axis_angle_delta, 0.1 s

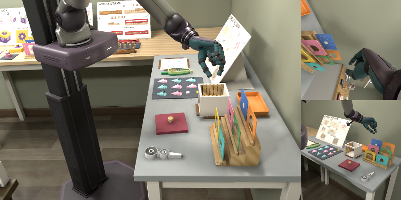R 640 80 275, 47 -60 -65, 85 49 17, 7, tips 15 31 124, 16 62 125, 6 44 74, -10 40 67, -21 39 60. Base. Camera 981 -693 669, -54 67 -50, 81 59 -8

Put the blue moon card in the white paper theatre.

position: 0.6 0.6 -0.5; rotation: 0.58 -0.42 -0.69 0.1; gripper: 0.7; thumb: 0.0 0.0 0.0; index: 0.0 0.0 0.0; middle: 0.0 0.0 -0.1; ring: 0.0 0.0 0.0; little: 0.1 0.0 0.0
base: 0.0 0.0 0.0
